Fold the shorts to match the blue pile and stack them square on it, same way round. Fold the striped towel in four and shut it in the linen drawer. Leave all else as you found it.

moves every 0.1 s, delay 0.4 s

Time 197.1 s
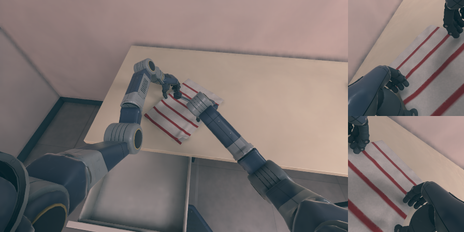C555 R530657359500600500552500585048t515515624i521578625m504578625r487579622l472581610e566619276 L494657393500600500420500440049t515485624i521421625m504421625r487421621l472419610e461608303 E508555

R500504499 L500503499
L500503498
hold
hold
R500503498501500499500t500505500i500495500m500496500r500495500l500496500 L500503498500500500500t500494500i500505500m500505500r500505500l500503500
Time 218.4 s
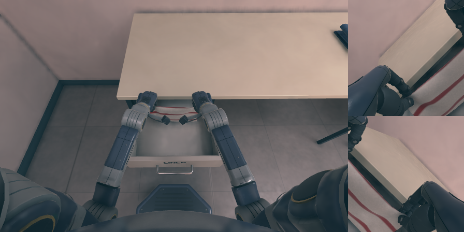C560 R523659353500595531481470593000t516534623i521548625m504547626r487547622l472549609e550631238 L473659353500595531481530407000t516463624i521448626m509448626r487453622l472451609e444631238 E500560

R501514485 L500514485
R500514485 L501513485
R500514485 L500513485
R500513485499500500500 L500514485499500500500
R501513485 L500514486
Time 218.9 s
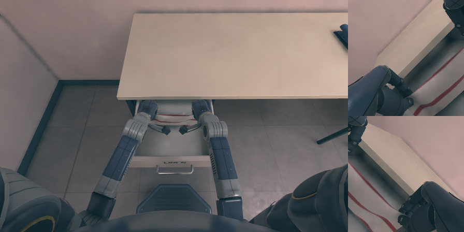C560 R523666346500595530480470593000t516534623i521548625m504547626r487547622l472549609e535627228 L474666346500595530481530406000t516463624i521448626m509448626r487453622l472451609e441630232 E500560

R500514485 L500514486
R500514486499500500500 L500513485499500500500
R500513486 L500513485
R500513485e504497490 L500514485
R501514485499500500500e505497490 L500514486
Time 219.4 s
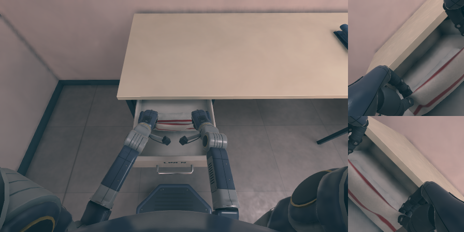C560 R523674338500596529480471594000t516534623i521548625m504547626r487547622l472549609e531625221 L474674338500596529481529406000t516463624i521448626m509448626r487453622l472451609e438628226 E500560

R501514486e502497491 L501513485499500500500
R500513486e501497491 L501512486
R500510488499500500500e501497493 L500510488499500500500
R500507491e500498496 L500507491499500500500
R500505493498500500500e499499497 L499506493498500500500
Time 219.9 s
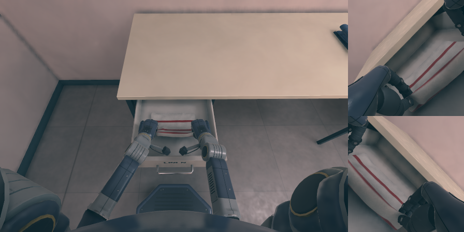C560 R523682330500596528480473594000t516534623i521548625m504547626r487547622l472549609e532623216 L474682330500596528481528406000t516463624i521448626m509448626r487453622l472451609e436626221 E500560

R500505493e499499497 L500506493
R501505493498500500500e500498497 L500505492499500500500
R500506492e500498497 L500505493499499500500
Re500499498 L500503495
L500501498
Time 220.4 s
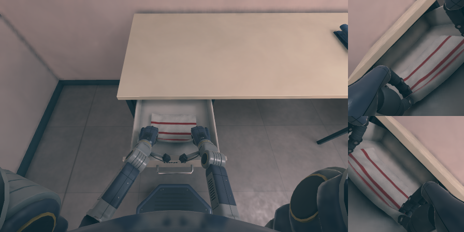C560 R523686325500597526480475595000t516534623i521548625m504547626r487547622l472549609e532622213 L474687325500597526481525405000t516463624i521448626m509448626r487453622l472451609e435625218 E500560

hold
hold
hold
hold
hold
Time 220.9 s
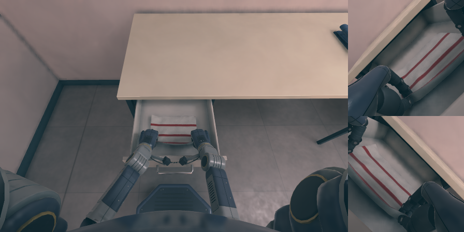C560 R523689323500597524480476595000t516534623i521548625m504547626r487547622l472549609e532621213 L474689323500597525482524405000t516463624i521448626m509448626r487453622l472451609e436625217 E500560

L501499500
hold
L500500500
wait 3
R500501498498500500500 L500500499498500500500
R500502497497500500500e501501501 L500501498497500500500
R500502497496500500500e503502501 L500502497496500500500
R501502497496500500500e503502502 L500503496496500500500
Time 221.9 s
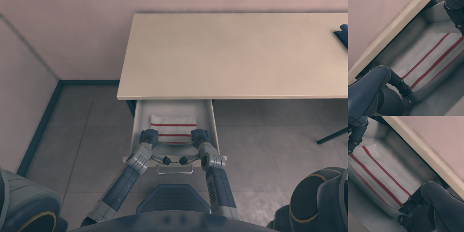C560 R523688323500597524480476595000t516534623i521548625m504547626r487547622l472549609e532621213 L474689323500597525482524405000t516463624i521448626m509448626r487453622l472451609e436625217 E500560

R501502497496500500500e501501502 L500503497496500500500
R500502497497500500500e499500502 L500502497496500500500
R500501498498500500500e499500501
hold
hold
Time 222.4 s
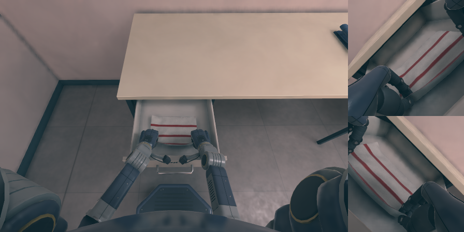C560 R523690322500598518480482596000t516534623i521548625m504547626r487547622l472549609e533622214 L474690322500598519481518403000t516463624i521448626m509448626r487453622l472451609e435626219 E500560

Rt504537482 Lt505460479
Rt503529488i498486493m501495496r500504500l500504501 Lt503470486i498515493m496509495r500496500l499496500
Rt500511497i500502499m500507499r500508500l499510501 Lt501489496i500497500m496499498r500489500l499491500
Rt499498501i499512501m500516501r500518502l501511500 Lt500505500i501489501m498491500r500486500l499484501
Rt498495501i499516501m500514500r500513500l500510500 Lt502508501i504489500m499490500r501490500l500488500
Rt499492502i499513500m500510500l500507500 Lt501510501i502491499m499490499r500493500
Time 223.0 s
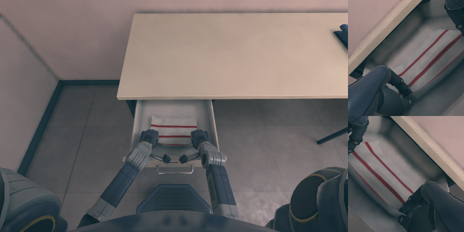C560 R523690321500599516480485597000t516534623i521548625m504547626r487547622l472549609e533622214 L474690321500599516481516403000t515463624i521448626m509448626r487453622l472451609e435626219 E500560

Rt500496500i500505499m500503499l500505500 Lt500505500i501497499m499496499l501497499
Rt500499500i500500499m500499500 Lt500501500
Ri500498500m500499500 Li500501500m500501500r500499500
hold
hold
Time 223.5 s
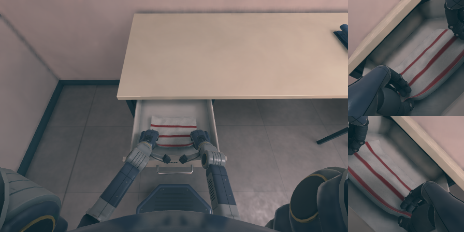C560 R523690321500599516480485597019t515530625i521565626m504564625r487564622l472563609e533622214 L474690321500599516481515403019t515470624i521436625m504436625r488438622l472435609e435626219 E500560

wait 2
R500499498 L500499498
R500498497499500500500 L500498496499500500500
R500498496 L500498496
R500498496 L500498496499500500500
R500498495499500500500 L500498496
R500498496e503500498 L500498496499500500500
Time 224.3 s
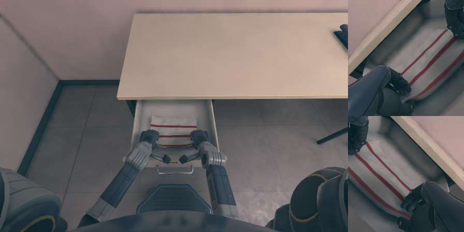C560 R523690320500599515480485597018t515530624i521563625m504563625r487564622l472565609e533622214 L474690320500599515481515403018t515470624i521437625m504437625r487436622l472434609e434625219 E500560

R501498497499500500500e506500498 L500498496
R501498497e505500498 L500498497
R500498496499500500500e502499497 L501497497499500500500
R500498496e500499497 L500497496
R500497496499500500500e499499498 L500498496499500500500
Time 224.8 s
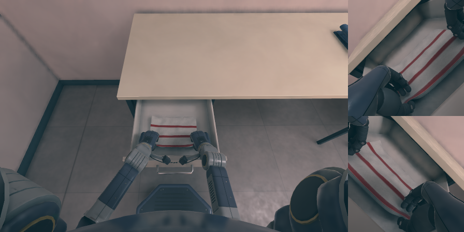C560 R523689319500599513480487597018t515530624i521563625m504563625r487564622l472565609e533621212 L474689318500599513481513403018t515470624i521437625m504437625r487436622l472434609e434625218 E500560

R500497496 L500498496
R500495496499500500500 L500495496499500500500
R500492496 L500492496
R500488498499500500500 L500488498499500500500
R500485499 L501484499
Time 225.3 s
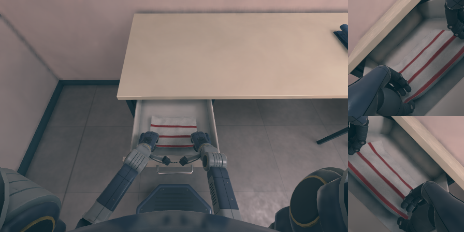C560 R523688317500599512480488597018t515530624i521563625m504563625r487564622l472565609e534621211 L474688317500599512482512402018t515470624i521437625m504437625r487436622l472434609e433625217 E500560

R501480502 L501480501
R500478503 L500479503
R500486502e504501500 L500486502
hold
hold
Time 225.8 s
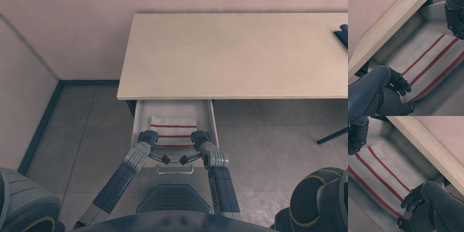C560 R523681316500599510480490597018t515530624i521563625m504563625r487564622l472565609e533620210 L474680316500599510482510402018t515470624i521437625m504437625r487436622l472434609e432624216 E500560

hold
L500499500
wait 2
Le505500497
R500499499 Le511500495
Le513500494
Le514499494
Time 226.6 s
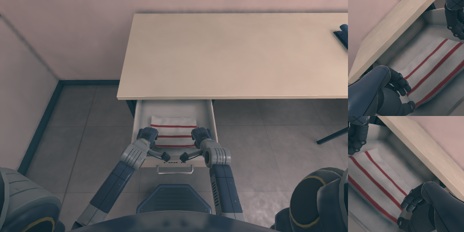C560 R523677317500599510480490597018t515530624i521563625m504563625r487564622l472565609e534620210 L474677317500599510482510402018t515470624i521437625m504437625r487436622l472434609e432624217 E500560

Le514499494
Le514499495
R501495500 L500496499t500495500i500504500m500504500r500505500l500504500e511499495
R502483501 L501484496501501499500e505497493
R502474501500500501500 L502474494t500495500i500504500m500505500r500505500l500505500
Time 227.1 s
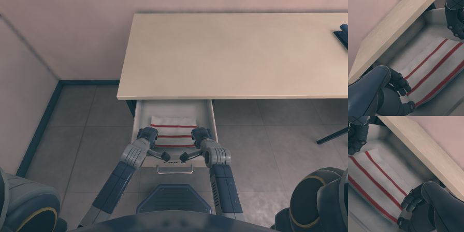C560 R523677317500599510480490597018t515530624i521563625m504563625r487564622l472565609e534620210 L474677317500599510482510402018t515470624i521437625m504437625r487436622l472434609e439624214 E500560

R502471501 L502470494502501499500t499495500i500505500m500505500r500505500l500504500
R501470501500500501500 L502471494502501499500t499495500m500505500r500505500l500504500
R502470501 L502471494501501499500t500495500i500505500m500505500r500505500l500505500
R507473502500500501500 L502475491502502499500t500495500i500505500m500505500r500505500l500504500
R517477503 L503486482505504498500t500496500i500505500m500504500l500505500
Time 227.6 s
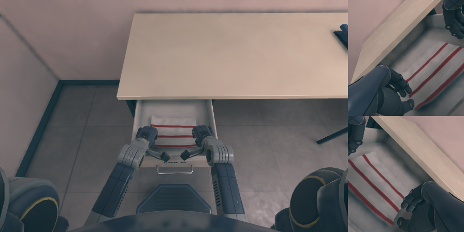C560 R524669317499599510480490597018t515530624i521563625m504563625r487564622l472565609e534620210 L474669315501599512481512403009t516465625i521441625m504441625r487442622l472439609e442622210 E500560

R526480505501501501500 L504494475507506497500t501492497i499504498m500502499
R530481505 L504497473507507497500t502478491i499511495m500505497
R530482505501501500500 L504497473508508498500t504469485i498516493m501508496
R530482506 L505498473508508498500t503480491i499512495m500505498
R530482506501500500500 L504498473507507497500t502491496i501508497m500503499
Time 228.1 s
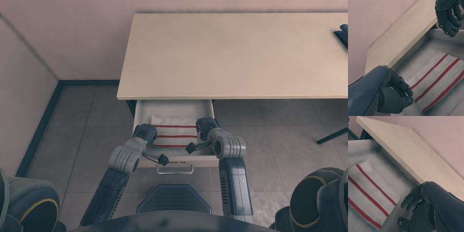C560 R529655319498599511481489598018t515530624i521563625m504563625r487564622l472565609e535622213 L476657309505598518476518405000t515459625i521447626m504449625r487449622l472446609e439616200 E500560

R530482506502500500500 L504497474507507497500t501500500i503504499m499500500
R529483506 L504500476508506497500t501501499i501502499
R529488504501501500500 L505507480510501497500
R529493503 L506513484511497496500
R529495502501500500500 L507514486511496495500m501500500
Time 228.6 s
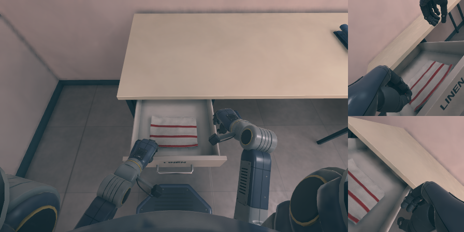C560 R546645322497599513482487597018t515530624i521563625m504563625r487564622l472565609e538626223 L478655295513594530465533413000t514454623i521447626m504449625r487449622l472447609e429601187 E500560

R529495502 L507514487511497495500
R528494502501500500500 L507515487512497495500t500498500m501501500
R527494503 L506516489511496496500
R528494503501500500500 L504518495508494497500
R524496502501500500500 L504519500506493498500i499502500
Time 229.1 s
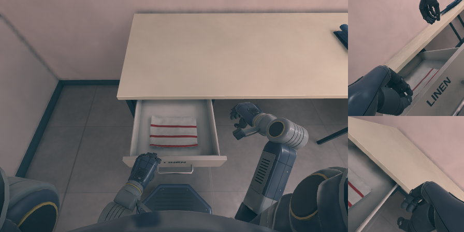C560 R561639325497599515482484597018t515530624i521563625m504563625r487564622l472565609e542629232 L481660286519586548468552420000t515456623i522447625m504449625r487449622l472447609e437592179 E500560

R513498501501500500500 L504520503505492498500
L503521503505492498500t500497499
R499499499 L503522502505493499500
L502518501504494499500
L501509501
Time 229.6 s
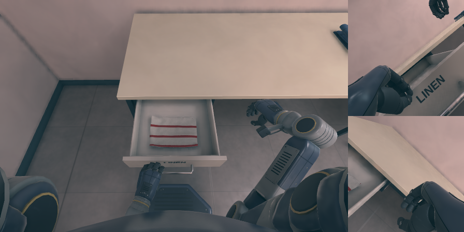C560 R575637326497599517482483597018t515530624i521563625m504563625r487564622l472565609e547631240 L484670283517575563479566428000t515456623i522446626m504449625r487449622l472447609e450596182 E500560

Li500503499
hold
L499500499500500500500t501497499
hold
hold
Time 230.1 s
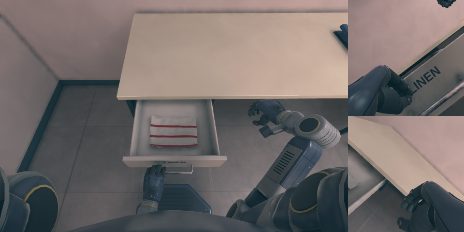C560 R576637326497598517482483597018t515530624i521563625m504563625r487564622l472565609e546631240 L485678285512570570488571431000t515456623i521447626m504449625r487449622l472447609e457602186 E500560

L500500503
L500500507
L500499509
L500499508
L500500508
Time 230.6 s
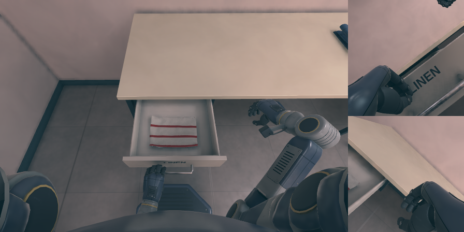C560 R575637326497598517482483597018t515530624i521563625m504563625r487564622l472565609e546631240 L485678285512571570488571430000t515456623i522447626m504449625r487449622l472447609e457602187 E500560

L499500508
L499500511
L499500513
L499500515
L499500515
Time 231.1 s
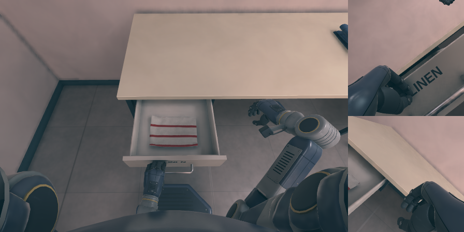C560 R576636326497598517482483597018t515530624i521563625m504563625r487564622l472565609e546631240 L485678290512571570488571430000t515457623i522447626m505451625r487449622l472447609e457604188 E500560

L499500518
L499500522
L499500525
L500500526
L500500525
